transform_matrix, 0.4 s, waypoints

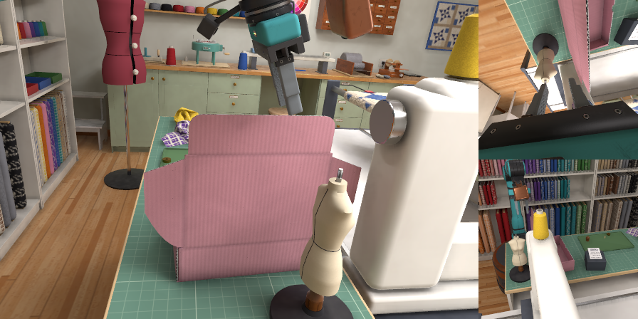R 622 50 382, 36 3 -93, -1 100 2, 41. Camera 472 -449 487, 15 92 -37, 99 -13 8
matrix: -0.934 -0.011 0.356 0.622 -0.002 1.000 0.025 0.050 -0.356 0.023 -0.934 0.382; gripper: 0.041

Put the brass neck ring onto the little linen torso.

matrix: -0.949 -0.035 0.313 0.541 0.005 0.992 0.125 0.192 -0.315 0.120 -0.941 0.378
